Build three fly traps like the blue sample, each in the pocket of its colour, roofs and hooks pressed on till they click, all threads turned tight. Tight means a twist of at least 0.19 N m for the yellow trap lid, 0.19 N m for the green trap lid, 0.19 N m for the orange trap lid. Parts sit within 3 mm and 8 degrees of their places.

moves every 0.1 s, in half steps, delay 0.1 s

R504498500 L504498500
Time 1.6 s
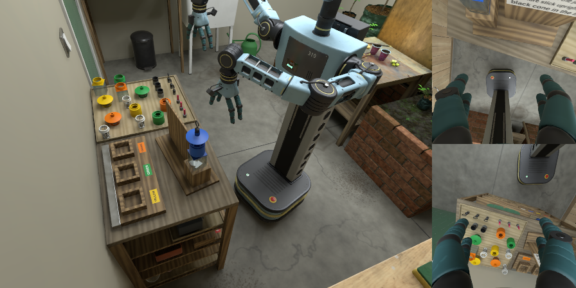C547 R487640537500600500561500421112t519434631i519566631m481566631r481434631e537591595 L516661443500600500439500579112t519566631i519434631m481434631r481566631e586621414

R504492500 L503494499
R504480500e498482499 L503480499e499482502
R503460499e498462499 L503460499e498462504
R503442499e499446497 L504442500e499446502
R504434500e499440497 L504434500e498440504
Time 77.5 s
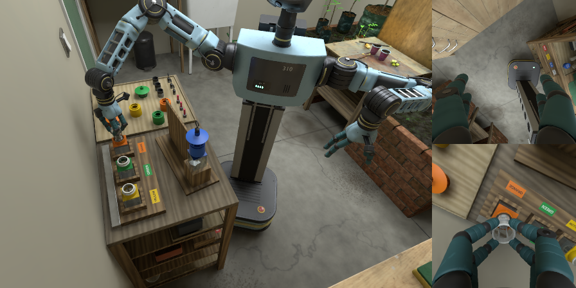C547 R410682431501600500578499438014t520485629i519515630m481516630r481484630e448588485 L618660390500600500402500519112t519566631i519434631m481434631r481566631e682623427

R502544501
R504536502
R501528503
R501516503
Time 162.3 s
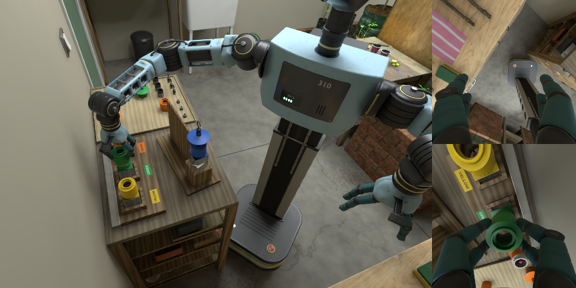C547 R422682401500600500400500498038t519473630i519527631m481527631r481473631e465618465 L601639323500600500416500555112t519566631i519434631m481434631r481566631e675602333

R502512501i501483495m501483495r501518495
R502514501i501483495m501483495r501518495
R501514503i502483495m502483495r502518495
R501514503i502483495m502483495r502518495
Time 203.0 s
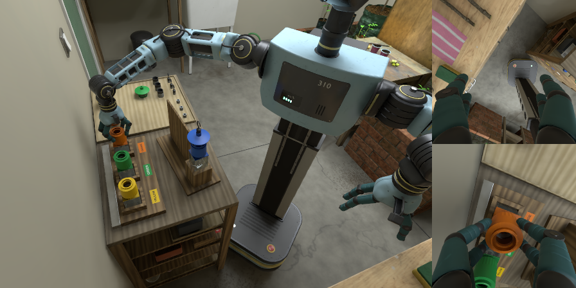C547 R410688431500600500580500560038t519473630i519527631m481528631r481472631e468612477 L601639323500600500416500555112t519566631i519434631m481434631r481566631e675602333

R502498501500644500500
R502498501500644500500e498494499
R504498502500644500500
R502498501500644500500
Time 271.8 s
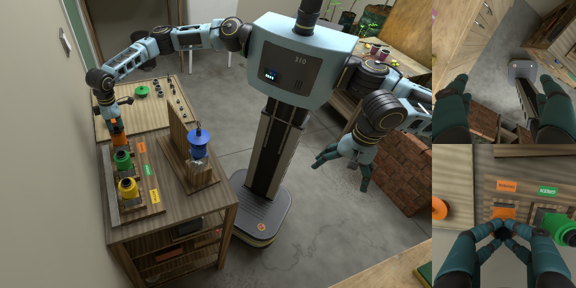C547 R410682431500600500548500412001t519491630i519508630m481508630r481489630e455620494 L592639354500600500416500554112t519566631i519434631m481434631r481566631e665602365

R502500501
hold
hold
hold
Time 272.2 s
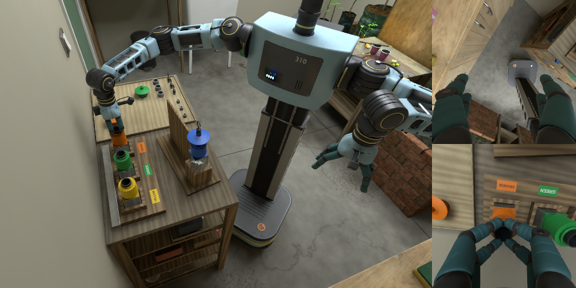C547 R410682431500600500548500412001t519491630i519508630m481508630r481489630e455620494 L592639354500600500416500554112t519566631i519434631m481434631r481566631e665602365

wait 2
Rr500519490
Rt499509496i500484492m500485492r500516492
Rt499501499i500496497m500496497r500506497
Rt499492501i500508501m500508501r500494501
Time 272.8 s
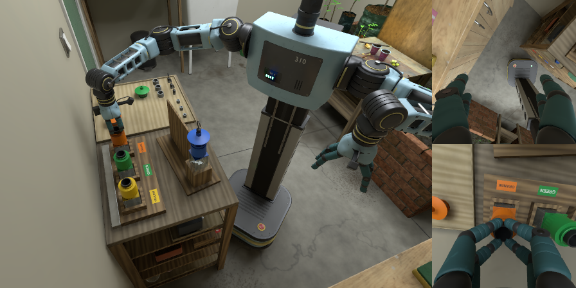C547 R410682431500600500548500412001t519491630i519508630m481508630r481489630e455620494 L592639354500600500416500554112t519566631i519434631m481434631r481566631e665602365

Rt499490501i500511501m500511501r500491501
R501500503t499489502i500512502m500512502r500490502
Rt499491501i500509501r500491501
Rt499494501i500504500m500503500r500492501
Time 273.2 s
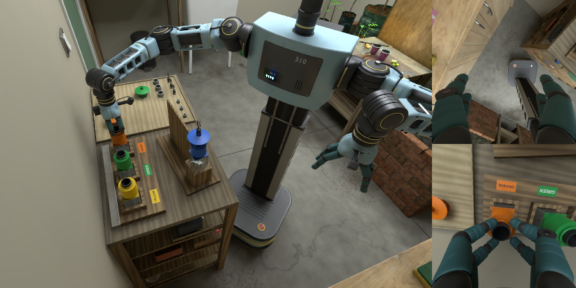C547 R411681431500600500548500412022t519480631i519519631m481519631r481483630e455620494 L592639354500600500416500554112t519566631i519434631m481434631r481566631e665602365

Rt500495500m500501500r500491501
R501488503
R501466503t500499500i500501500m500501500r500496501
R501452518t500502500r500501500
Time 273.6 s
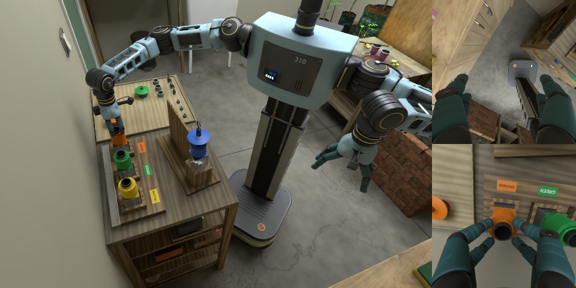C547 R410681431500600500548500412031t518474631i519521631m481521631r481475631e455620494 L591639354500600500416500554112t519566631i519434631m481434631r481566631e665603365

R501456544t500503500r500503500
R499474580
R498494614
R495508637
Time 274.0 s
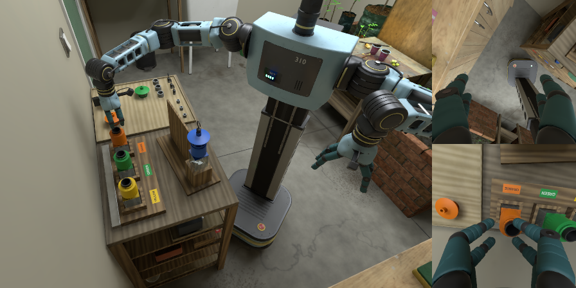C547 R410675438500600500548500412029t518477631i519522631m481522631r481477631e455616499 L592639354500600500416500554112t519566631i519434631m481434631r481566631e665602365

R495518647
R496524650
R496528650
R496530650
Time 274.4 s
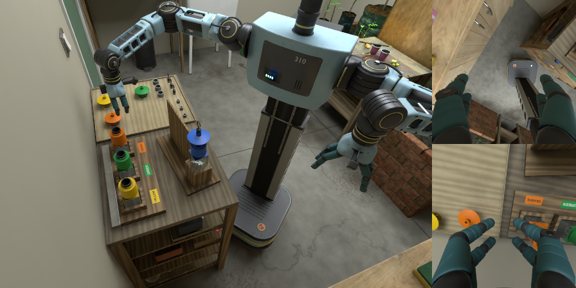C547 R409679461500600499548500412028t518477631i519522631m481522631r481477631e460605513 L591639354500600500416500554112t519566631i519434631m481434631r481566631e665602365

R496530652
R496530652
R496532652
R496532652e526474526
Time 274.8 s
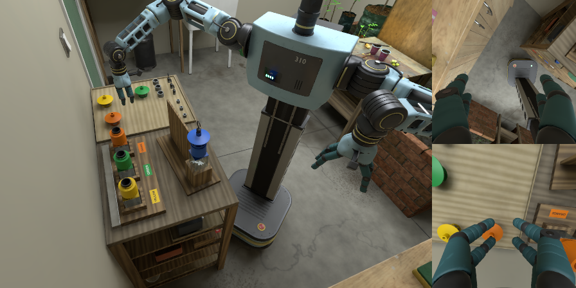C547 R409684484500600499548499412028t518477631i519522631m481522631r481477631e465595521 L592639354500600500416500554112t519566631i519434631m481434631r481566631e665602365

R496532652e521490524
R496532652
R496534650
R497536648
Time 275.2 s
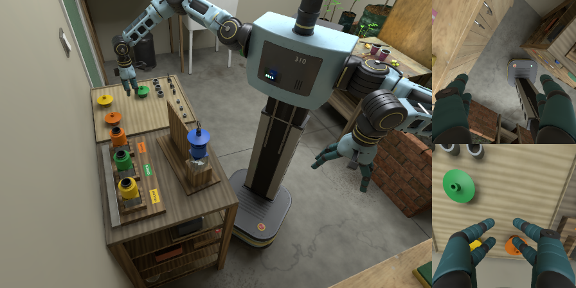C547 R408689507500600499548499412028t518477631i519522631m481522631r481477631e469592525 L591639354500600500416500554112t519566631i519434631m481434631r481566631e665602365

R497538639
R498536620
R498532594
R499526565
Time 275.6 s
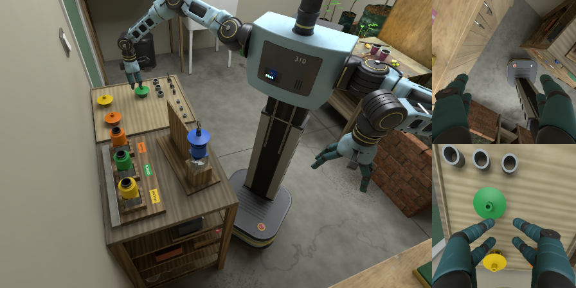C547 R407696528501600499548499412028t518477631i519522631m481522631r481477631e469595526 L591639354500600500416500554112t519566631i519434631m481434631r481566631e665603365

R500522541
R501518524
R501518513
R502514505
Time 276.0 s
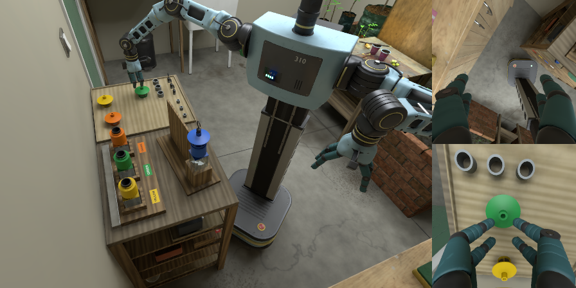C547 R407699535500600499548499412028t518477631i519522631m481522631r481477631e468599525 L591639354500600500416500554112t519566631i519434631m481434631r481566631e665603365

hold
hold
hold
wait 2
R503500499
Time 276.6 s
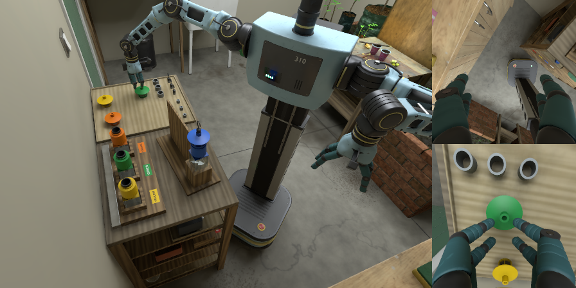C547 R407701535500600500548500412028t518477631i519522631m481522631r481477631e467600524 L591639354500600500416500554112t519566631i519434631m481434631r481566631e665603365

R503510499
R503522499
R504528500
R504528502t500505500i500496500m500495500r500505500
R503522499
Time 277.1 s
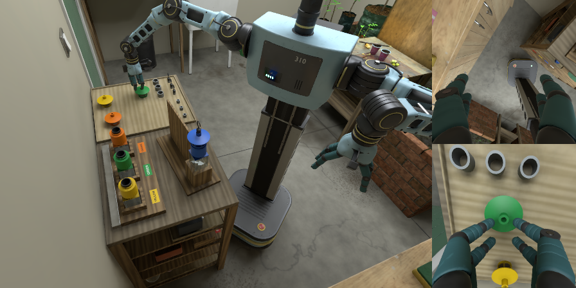C547 R407704535500600500548500412028t518477631i519522631m481522631r481477631e466602523 L591639354500600500416500554112t519566631i519434631m481434631r481566631e665603365

R502514501t500505500i500496500m500495500r500505500
R502506501t500505500i500496500m500495500r500505500
Rt500505500i500496500m500495500r500505500
Rt500505500i500496500m500495500r500505500
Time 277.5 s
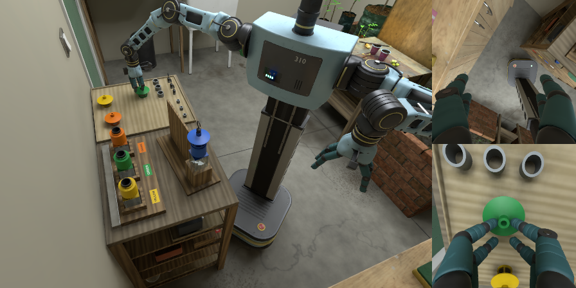C547 R407707535500600500548500412018t518483631i519518631m481516631r481483631e465604522 L591639354500600500416500554112t519566631i519434631m481434631r481566631e665603365

Rt501500500i500501500m500495500r500505500
Rm500495500r500505500
Rm500495500r500505500
Rm500495500r500505500
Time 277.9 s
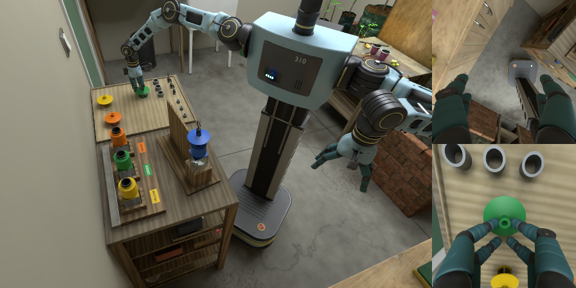C547 R407707535500600500548500412017t519485632i519518631m481511631r481489631e465604522 L591639354500600500416500554112t519566631i519434631m481434631r481566631e665603365

Rt499500500m500495500r500505500
Rt499505498i500493498m500494497r500506497
Rt500514494i500481492m500483490r500517490
Rt500520490i500471485m500473482r500527482
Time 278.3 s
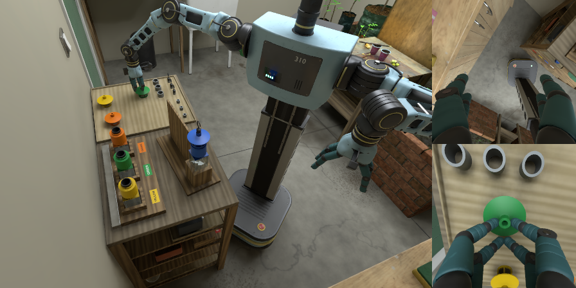C547 R407707535500600500548500412016t519485631i519517631m481506631r481493631e465604522 L591639354500600500416500554112t519566631i519434631m481434631r481566631e665603365

Rt500520490i500470484m500472481r500528481
Ri500470484
hold
hold
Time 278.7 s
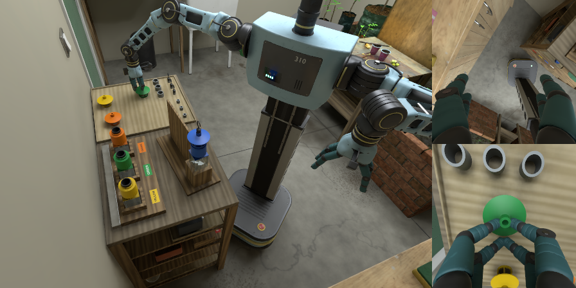C547 R407707535500600500548500412010t518489630i519515630m481505630r481495630e465604522 L591639354500600500416500554112t519566631i519434631m481434631r481566631e665603365

R506478492
R511458479
R521440450
R528434421
